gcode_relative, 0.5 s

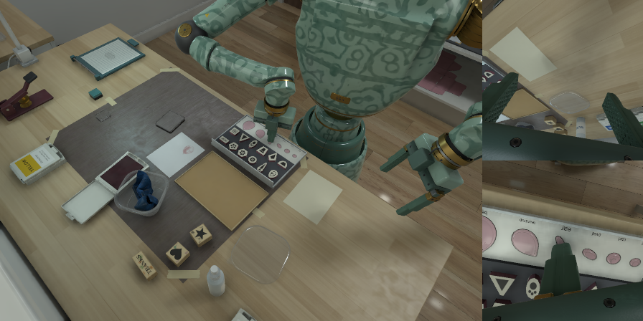R 327 -143 19, 1 0 -100, -19 98 0, 0. L 466 196 177, 21 -36 -91, 86 50 0, 100. Base. Camera 951 60 753, -54 -26 -80, -46 89 2

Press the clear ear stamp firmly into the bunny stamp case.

T1 G91 G1 X-0.2 Y-0.3 Z13.2
